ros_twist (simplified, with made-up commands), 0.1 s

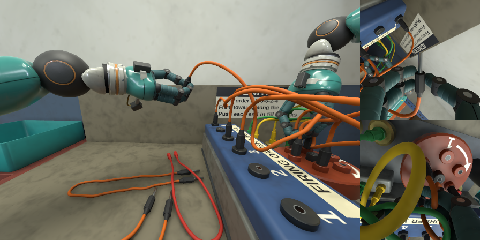R 458 -310 973, -14 29 -95, -98 -18 9, 3, tips 0 -13 145, 12 7 146, -12 7 147. L 529 -44 1084, 45 -89 -5, 68 31 66, 9, tips 0 13 144, 12 -13 146, -12 -12 146. Base. Head -4 13. Camera 200 -6 1071, 97 -7 -23, -7 -100 0

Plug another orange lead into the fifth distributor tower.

right_twist: {linear: {x: 0.002, y: 0.008, z: -0.037}, angular: {x: 0.00, y: 0.00, z: 0.00}}
right_gripper: {position: 0.000}
right_thumb: {thumb_x: 0.000, thumb_y: 0.000, thumb_z: 0.000}
right_index: {index_x: 0.000, index_y: 0.000, index_z: 0.000}
right_middle: {middle_x: 0.000, middle_y: 0.000, middle_z: 0.000}
left_twist: {linear: {x: 0.000, y: 0.000, z: 0.000}, angular: {x: 0.00, y: 0.00, z: 0.00}}
left_gripper: {position: 0.000}
left_thumb: {thumb_x: 0.000, thumb_y: 0.000, thumb_z: 0.000}
left_index: {index_x: 0.000, index_y: 0.000, index_z: 0.000}
left_middle: {middle_x: 0.000, middle_y: 0.000, middle_z: 0.000}
cmd_vel: {linear: {x: 0.000, y: 0.000}, angular: {z: 0.00}}
head: {pan: 0.00, tilt: 0.00}
